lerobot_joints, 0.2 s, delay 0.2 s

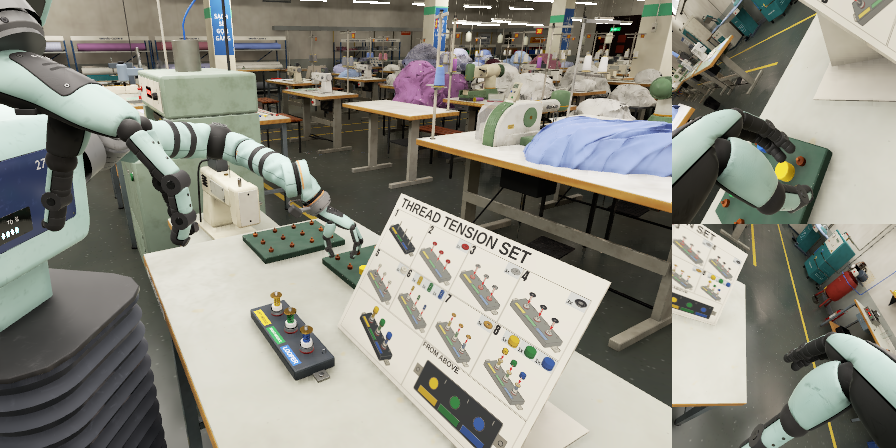R joints 105 94 -65 111 -117 98 -166, 467 -309 1225, 0 0 -100, 100 0 0, 81, tips 13 -10 103, 18 89 104, 3 90 105. L joints 42 76 -46 105 65 -65 76, 532 356 893, 3 -3 -100, -99 -15 -2, 35, tips 12 -16 104, 20 -63 106, 6 -63 105. Torso joints 252. Base. Camera 664 -575 1336, -14 92 -37, 99 15 -1
{"right_j1.pos": 105.4, "right_j2.pos": 94.5, "right_j3.pos": -65.1, "right_j4.pos": 111.2, "right_j5.pos": -116.7, "right_j6.pos": 98.2, "right_j7.pos": -166.2, "right_grip.pos": 100, "right_thumb_x.pos": 12.6, "right_thumb_y.pos": -10.3, "right_thumb_z.pos": 103.3, "right_index_x.pos": 17.8, "right_index_y.pos": 89.0, "right_index_z.pos": 104.3, "right_middle_x.pos": 3.4, "right_middle_y.pos": 89.6, "right_middle_z.pos": 105.3, "left_j1.pos": 42.2, "left_j2.pos": 75.6, "left_j3.pos": -45.6, "left_j4.pos": 105.5, "left_j5.pos": 64.8, "left_j6.pos": -65.1, "left_j7.pos": 75.8, "left_grip.pos": 43, "left_thumb_x.pos": 12.5, "left_thumb_y.pos": -15.6, "left_thumb_z.pos": 104.2, "left_index_x.pos": 20.0, "left_index_y.pos": -62.8, "left_index_z.pos": 105.7, "left_middle_x.pos": 5.6, "left_middle_y.pos": -62.7, "left_middle_z.pos": 105.2, "t1.pos": 251.9, "forward.pos": 0.0, "left.pos": 0.0, "turn_left.pos": 0.0}

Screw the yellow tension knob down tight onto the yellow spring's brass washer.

{"right_j1.pos": 105.5, "right_j2.pos": 94.6, "right_j3.pos": -65.1, "right_j4.pos": 111.2, "right_j5.pos": -116.7, "right_j6.pos": 98.2, "right_j7.pos": -166.2, "right_grip.pos": 100, "right_thumb_x.pos": 12.6, "right_thumb_y.pos": -10.3, "right_thumb_z.pos": 103.3, "right_index_x.pos": 17.8, "right_index_y.pos": 89.0, "right_index_z.pos": 104.3, "right_middle_x.pos": 3.4, "right_middle_y.pos": 89.6, "right_middle_z.pos": 105.3, "left_j1.pos": 44.6, "left_j2.pos": 69.9, "left_j3.pos": -47.0, "left_j4.pos": 88.0, "left_j5.pos": 66.0, "left_j6.pos": -57.0, "left_j7.pos": 60.3, "left_grip.pos": 43, "left_thumb_x.pos": 12.6, "left_thumb_y.pos": -15.6, "left_thumb_z.pos": 104.2, "left_index_x.pos": 20.0, "left_index_y.pos": -62.8, "left_index_z.pos": 105.7, "left_middle_x.pos": 5.5, "left_middle_y.pos": -63.0, "left_middle_z.pos": 105.2, "t1.pos": 251.8, "forward.pos": 0.1, "left.pos": 0.0, "turn_left.pos": 0.0}
